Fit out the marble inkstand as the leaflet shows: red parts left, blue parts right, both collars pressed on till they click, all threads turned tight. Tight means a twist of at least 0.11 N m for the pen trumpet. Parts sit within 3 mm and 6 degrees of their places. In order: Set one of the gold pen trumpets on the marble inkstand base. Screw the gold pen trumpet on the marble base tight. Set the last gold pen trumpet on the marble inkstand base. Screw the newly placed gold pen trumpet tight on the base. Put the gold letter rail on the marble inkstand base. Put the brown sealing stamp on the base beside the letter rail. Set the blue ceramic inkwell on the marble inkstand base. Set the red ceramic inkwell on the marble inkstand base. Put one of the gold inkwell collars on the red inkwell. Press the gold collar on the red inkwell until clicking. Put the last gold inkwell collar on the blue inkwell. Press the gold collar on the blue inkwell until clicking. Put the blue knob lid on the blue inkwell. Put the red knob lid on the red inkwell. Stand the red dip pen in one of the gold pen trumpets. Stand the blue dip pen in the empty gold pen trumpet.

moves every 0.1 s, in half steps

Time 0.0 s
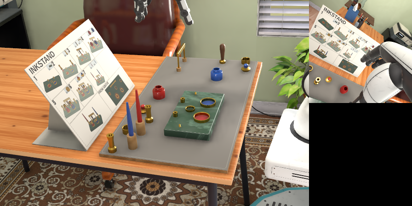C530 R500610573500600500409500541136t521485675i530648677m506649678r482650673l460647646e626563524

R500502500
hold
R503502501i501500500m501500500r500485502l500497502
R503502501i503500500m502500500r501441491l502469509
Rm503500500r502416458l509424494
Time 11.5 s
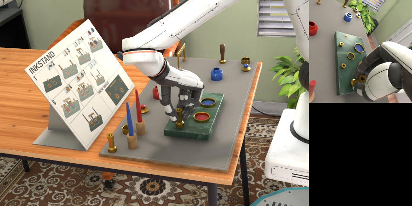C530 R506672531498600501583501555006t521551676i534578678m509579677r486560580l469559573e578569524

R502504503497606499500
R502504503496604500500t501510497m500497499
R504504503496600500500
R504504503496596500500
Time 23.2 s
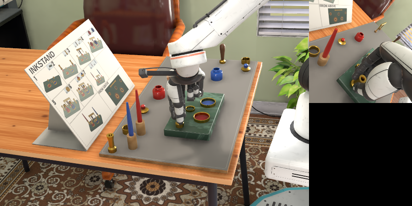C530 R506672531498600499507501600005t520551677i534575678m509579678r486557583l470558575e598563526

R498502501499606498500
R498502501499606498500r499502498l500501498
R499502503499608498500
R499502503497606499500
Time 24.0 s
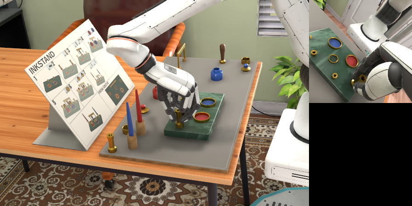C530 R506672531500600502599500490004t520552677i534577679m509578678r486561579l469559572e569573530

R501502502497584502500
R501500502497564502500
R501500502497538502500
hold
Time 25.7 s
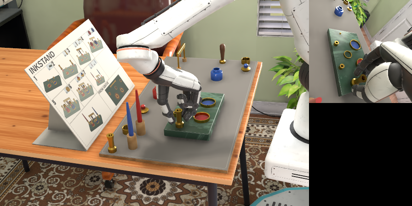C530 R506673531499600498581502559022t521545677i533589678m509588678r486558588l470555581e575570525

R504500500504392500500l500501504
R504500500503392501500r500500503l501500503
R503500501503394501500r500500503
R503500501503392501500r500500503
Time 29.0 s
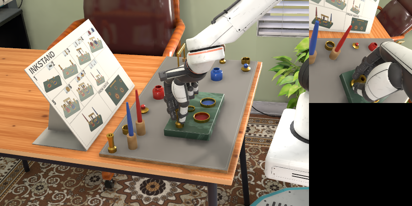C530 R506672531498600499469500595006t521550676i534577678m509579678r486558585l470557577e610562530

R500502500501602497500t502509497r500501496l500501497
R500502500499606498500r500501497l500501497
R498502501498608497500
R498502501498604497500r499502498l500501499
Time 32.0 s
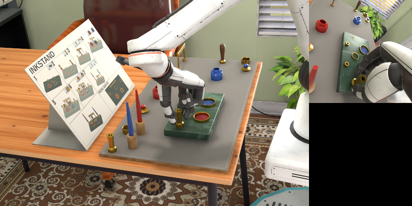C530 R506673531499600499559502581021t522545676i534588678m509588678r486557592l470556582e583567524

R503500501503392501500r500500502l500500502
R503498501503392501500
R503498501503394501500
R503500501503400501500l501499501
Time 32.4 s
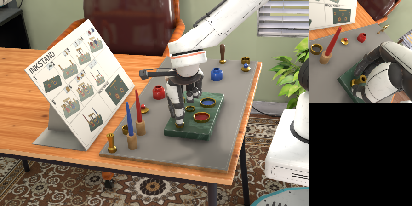C530 R506673531500600499482501598021t522545676i534588678m509588678r486557594l469556583e604562528

R503500501501406502500
R503500501501414502500
R504500503502426503500
R504500503500440504500
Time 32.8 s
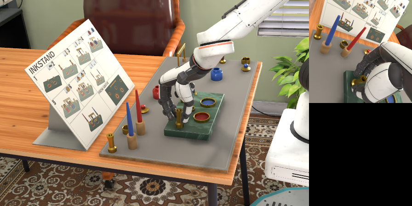C530 R506673531501600500427501568021t522545676i534588678m509588678r486557594l470555584e623563533

R503498501500466504500
hold
hold
hold
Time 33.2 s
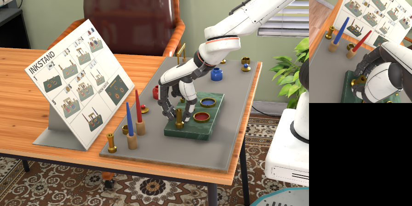C530 R506672531499600500418499557021t522545676i534588678m509588678r486557594l470555584e628564533

Rt500503500i500496500m500496500
hold
Ri500495500m500495500
Rt499503500i500495500m500495500
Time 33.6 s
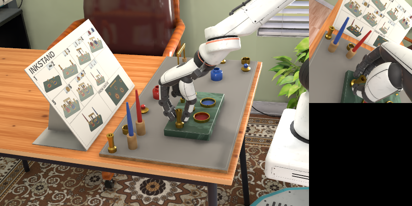C530 R506672531499600500418499557014t522548676i534584678m509584678r486557594l470555584e628564533

Ri500495500
Rt500503500i500495500m500495500
Rt500498500i500495500m500499500
Ri500495500
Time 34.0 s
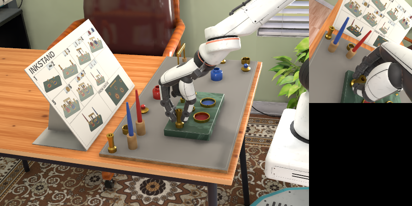C530 R506672531499600500418499557009t521549676i534578678m509580678r486557594l470555584e628564533

Rt500501500i500499500m500499499
Rt500506499i499499499m500497499r500500498l500500499
Rt501510498i499497498m500495498r500500496l501500496
Rt501507498r500500496
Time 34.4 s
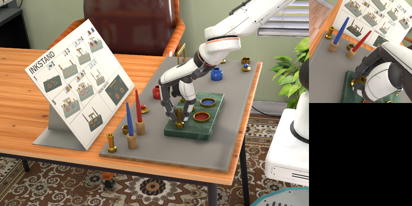C530 R506672531499600500418499557007t521550676i534577678m509579678r486557592l470555583e628564533

R501502502499512498500r500500496l501501496
R501502502499534498500r500500496l501501496
R500504500500558500500r500500496
R500502500500574500500t500507498m500496498r500501496l500501497
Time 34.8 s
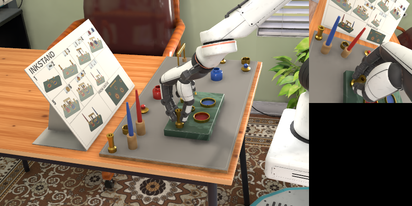C530 R506672531499600499434500575006t522551676i534577678m509579678r486557587l470557578e622563533

R500502500501584497500t500508498i499496499m500495498r500501496l500501497
R498502501501592497500t501509498r499501496l500501497
R498502501499598498500r499501496l500501497
R500504500499602498500
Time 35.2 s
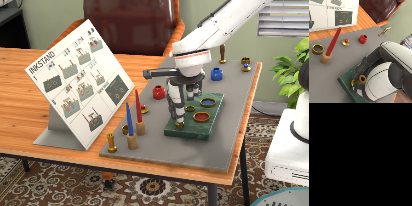C530 R506672531498600499498501600006t521551676i534577678m509579678r486558582l470558574e601563527

R500504500498604497500r500502498l500501498
R500504500498608497500
R501504502498606497500i498495498m499493497r500502498l500501499
R501504502498606497500
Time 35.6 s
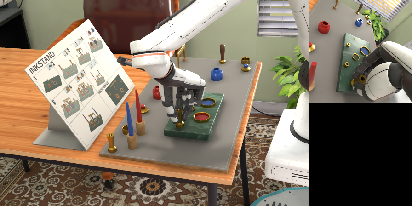C530 R506672531498600500571501571005t521551676i534577678m509579678r486560580l469559572e580568524

R500502500497606499500
R500502500497604499500
R500502500497604499500
R501502502496600500500
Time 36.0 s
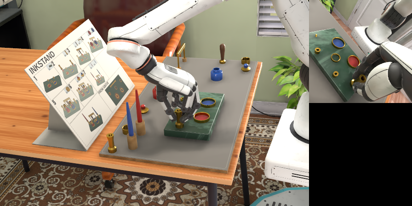C530 R506672531500600501600500498005t522552676i534578678m508578678r486560579l469560572e569573529

R501502502497588502500
R503502501497574502500
R502502499497550502500
R500502500497522504500
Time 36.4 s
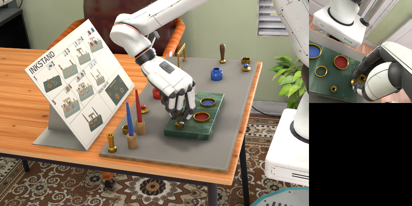C530 R506673531500600500584500445005t522552676i534578678m508577677r486560579l469560572e570572535

R502502499499504503500i499494498m500496498r499501500
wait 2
Rt500504499i499497499m500498499
Rt499500500i499500500m499500500r501500500
Rt500499500i500501500m500501500
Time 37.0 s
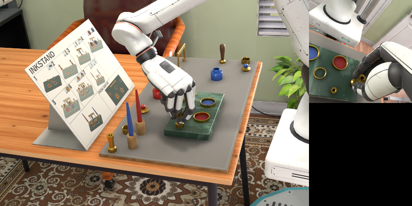C530 R506673531500600500582500443006t522551676i534578678m508578678r486561580l469560572e571572535

R500502500500494500500t500498500i500502500m500502500
R500502500500472500500t500498500i500502500m500502500
R502502499500446500500t500497500i499503500m500503500
R502502499501424502500t500495500i500509500m500508500r499499502l501498504
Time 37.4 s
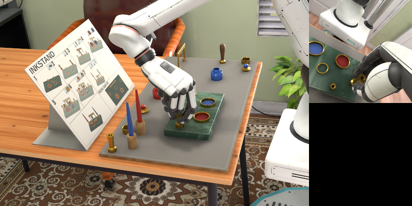C530 R506673531499600500592500460011t522548677i534581678m508581678r486561580l469560572e569573534

R502502499501408502500t499497500i500509499m501507500r499497509l500498504
R503502501502400499500i500506499r499499507l501497509
R503502501503394498500i499501500r500499504l500499505
R503500501504390500500i500499500r500500503
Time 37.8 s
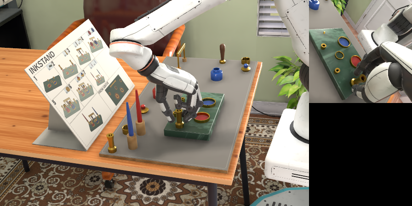C530 R506673531499600499595502532022t521545677i534589678m509587678r486559587l469556580e572571526

R503500501503390501500r500500503l501500502
R503498501503392501500i500499500r500500503l501500502
R503498501504394500500r500500503l501500502
R501498502504392500500r500500503l500500502
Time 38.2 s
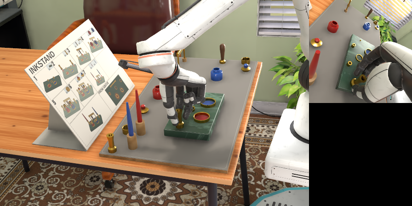C530 R506673531499600498543502591021t521545677i534588678m509587678r486558591l469556582e587566524

R501500502503390501500
R503500501503396501500r500499502l500499502
R503498501501398502500l501499501
R503498501501404502500l501499501
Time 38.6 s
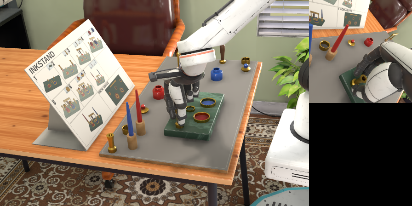C530 R506673531500600499465502594021t521545677i534588678m509587678r486557594l469556584e609562530

R504498503502412503500
R504500503502424503500
R504498503502440503500
R501498502502466503500
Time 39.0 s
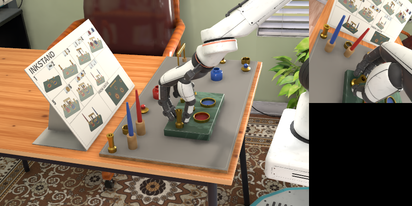C530 R506673531500600499421501561021t521545677i534588678m509587678r486557594l470555585e626563533

hold
R501502502501498502500
hold
Rt500503500i500498500m500498500
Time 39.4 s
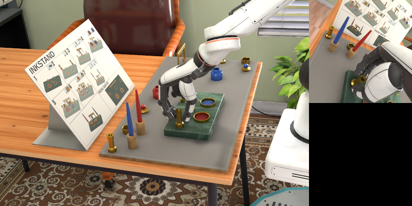C530 R506672531499600500418500557021t521545677i534588678m509587678r486557594l470555585e628563533

Rt500505500i500495500m500496500
Rm500496500
Rt500504500i500495500m500495500
Rt500499500i500495500m500495500
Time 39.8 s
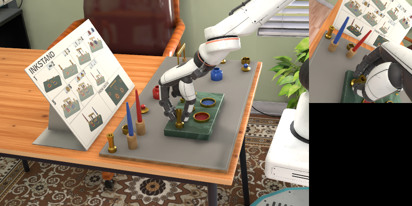C530 R506672531499600500418499557012t521549677i534583678m509583678r486557594l470555585e628563533

Rt500499500i500495500m500495500
Ri500495500m500495500
Ri500495500m500501500
Rt500503499i500499499m500499499
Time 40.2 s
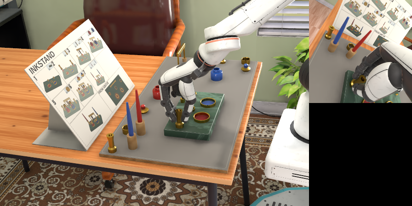C530 R506672531499600500418499557009t521548677i534578679m509579678r486557594l470555585e628563533

Rt501507498i499498498m500497498r500500498l500501498
R500502500500504500500r500500496l501501496
R500502500500522500500t500506499i499497499r500500496
R500502500500546500500r500500496l501501496
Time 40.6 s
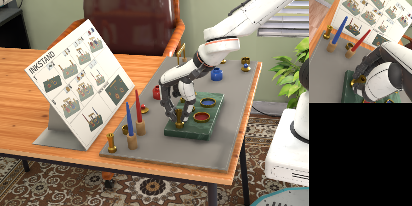C530 R506672531499600500422499562007t521550676i534578677m509579678r486557590l470556581e626563533

R500502500500568500500t501506498r500500496l501501496
R500502500499582498500t502507498i499496499m500496498r500500496
R500502500499592498500t502508498m499495498r500501496l500501497
R498502501501598497500t502509498r500501496l500501497
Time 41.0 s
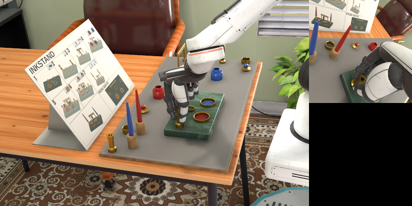C530 R506672531498600499470500595007t521551676i534578678m509579678r486557586l470557577e609562530

R498502501501602497500r500501496l500501497
R500502500499604498500r500501496l500501497
R500502500499606498500
R500502500498606497500r499502498l500501498
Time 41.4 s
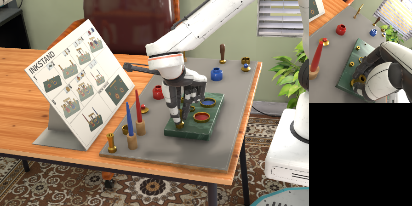C530 R506672531498600500546501589006t521551676i534578678m508579678r486559581l469559573e587566524

R499504503496606497500
R501502502497606499500
R501502502497606499500t502507498i499495498r500502499
R501502502497606499500
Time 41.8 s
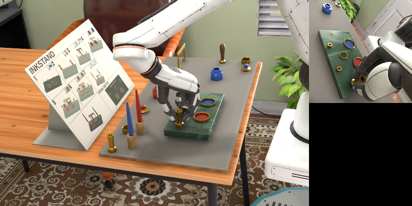C530 R506673531499600501596501527006t521552676i534578678m508579678r486560580l469559572e571572527

R501502502497600499500
R501502502496594500500
R503502501497580502500
R503500501497564502500
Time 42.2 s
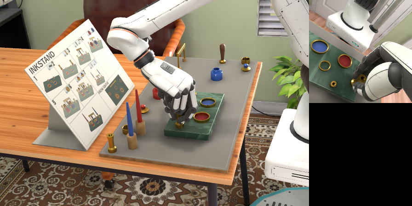C530 R506673531500600501591500458005t521552676i534578678m508578677r486561579l469559572e569573534

R502500499497538502500
hold
hold
Rt500506498i499496499m500498499
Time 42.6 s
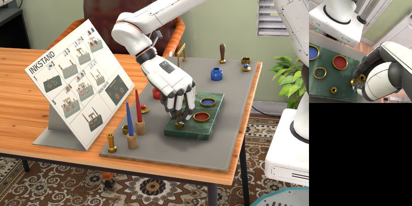C530 R506673531500600500582500443006t521551676i534578678m508578677r486561579l469559572e571572535

Rt500502500i500499500m500499500
Rt500499500i500501500m500501500
R502502499500494500500t500499500i500501500m500501500
R502502499500472500500t500498500i500502500m500502500
R502502499501446502500t500498500i500502500m500503500
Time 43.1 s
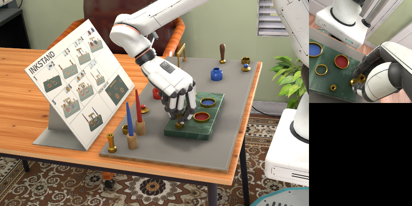C530 R506673531499600499590500456010t521549677i535581678m508580678r486561579l469559572e570572535

R500502500501424502500t500494500i500508500m500508500r500499502l500499502
R500502500502410499500t500496500i500508499r500500505
R502502499502400499500t500498500i499506500r500499506l501497507
R502502499502394499500i499501500r500495507l501498504
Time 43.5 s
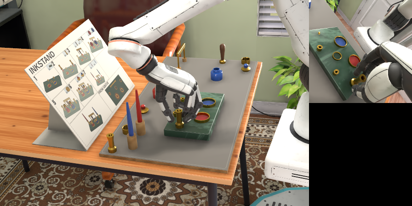C530 R506673531499600498597502523021t521545677i534589678m508587678r486560585l469557577e570572528

R503500501503392501500m501501500r500496506l501498508
R503500501504394500500r500498506
R503498501504392500500r500501505l501499505
R503498501503394501500r500500503
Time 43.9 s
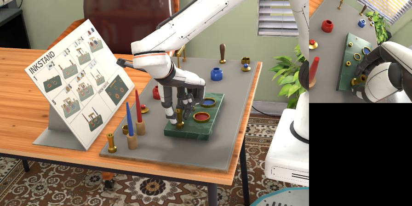C530 R506673531499600499551501586021t521545677i534587678m509588678r486557592l470555583e582567524

R503500501503392501500r500500502l500500502
R503500501503392501500l500500501
R503498501501396502500
R503498501501400502500
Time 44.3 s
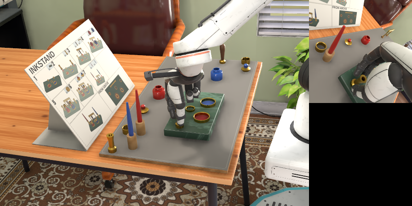C530 R506673531500600499473501596021t521545677i534587678m509588678r486557594l470555585e604562528

R503500501501406502500
R503500501501414502500
R502500503500426504500
R502500503500440504500
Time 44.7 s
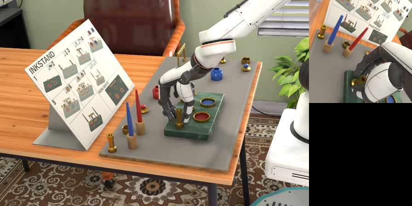C530 R506673531500600499423501564021t521545677i534587678m509588678r486557594l470555585e623563533

R501498502500466504500
hold
hold
hold
Rt500503500i500497500m500498500
